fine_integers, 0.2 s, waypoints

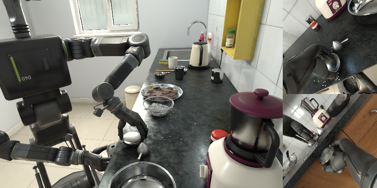R 394 190 854, 3 100 -9, 100 -3 0, 68, tips 15 6 124, 21 88 125, 4 89 125, -12 90 122, -28 89 109. L 452 245 935, -1 -1 -100, -72 -70 1, 72, tips 15 -2 124, 22 -89 125, 4 -89 125, -13 -82 121, -28 -84 109. Camera 980 -40 1410, -76 50 -42, 57 82 -6
39372,19027,85380,-12996,-12571,-11920,6792,1502,575,12446,2061,8810,12549,390,8925,12535,-1249,8974,12170,-2785,8941,10916,45159,24531,93452,28855,-12174,-88,7161,1461,-223,12443,2170,-8864,12536,421,-8906,12541,-1275,-8193,12148,-2790,-8366,10890

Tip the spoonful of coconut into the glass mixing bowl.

39384,19038,85394,-12997,-12577,-11922,5297,1621,2769,12326,2030,7605,12550,433,8297,12421,-1265,8638,12195,-2786,8956,10947,44982,24335,92878,28914,-12198,-40,5703,1606,-3351,12219,2075,-7070,12433,383,-8029,12466,-1264,-7853,12082,-2789,-8368,10888
